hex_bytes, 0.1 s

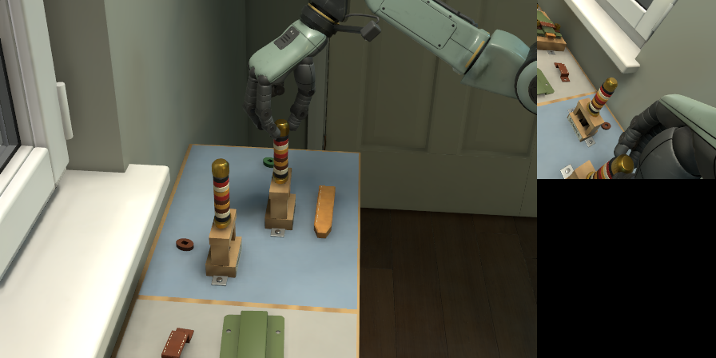R 21 627 1139, 1 100 0, -94 1 -35, 15, tips 19 39 148, 31 74 149, 8 73 149, -13 49 74. Camera 813, 0 54 84, 100 0 0

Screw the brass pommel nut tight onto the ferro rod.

8068018007FC809997FE58007F280680880D80780381180E8008077F3
